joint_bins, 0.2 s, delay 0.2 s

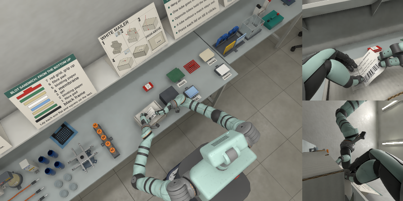R joints 39 15 -28 50 -64 77 10, 532 0 921, 49 81 -34, -43 56 71, 0, tips 12 32 104, 17 43 105, 4 41 104. L joints 38 34 -49 92 24 -45 97, 554 60 896, 23 -57 -79, -97 -13 -19, 22, tips 14 -22 104, 18 -57 105, 4 -57 105. Torso joints 314. Base. Camera 36 351 2524, 34 -22 -92, -61 -79 -4

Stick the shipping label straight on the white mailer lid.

128 128 128 128 128 128 128 35 128 123 127 128 133 128 128 134 128 128 128 128 128 128 128 128 75 128 128 128 128 128 128 128 128 128 128 128 128 128
